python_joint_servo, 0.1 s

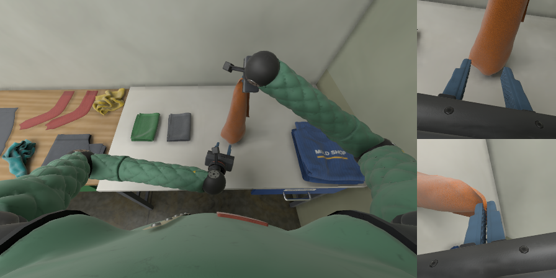R joints 41 40 -47 135 22 -101 -30, 672 -143 1241, 70 0 -71, 71 0 70, 4. L joints 38 30 -97 128 -34 -86 85, 498 -69 1009, 89 -24 -38, -26 -97 0, 44. Torso joints 930. Base. Head 0 58. Camera 131 -1 1674, 52 0 -85, 0 -100 0
right.servo_j([0.713, 0.690, -0.827, 2.365, 0.391, -1.757, -0.518])
right.gripper.move(0.004)
left.servo_j([0.665, 0.519, -1.695, 2.235, -0.586, -1.504, 1.480])
left.gripper.move(0.044)
torso.move(0.930)
base.move(0.000, 0.000, 0.000)
head.move(0.001, 1.013)

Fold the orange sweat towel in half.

right.servo_j([0.713, 0.689, -0.828, 2.364, 0.390, -1.757, -0.518])
right.gripper.move(0.006)
left.servo_j([0.665, 0.521, -1.695, 2.236, -0.586, -1.503, 1.481])
head.move(0.002, 1.013)
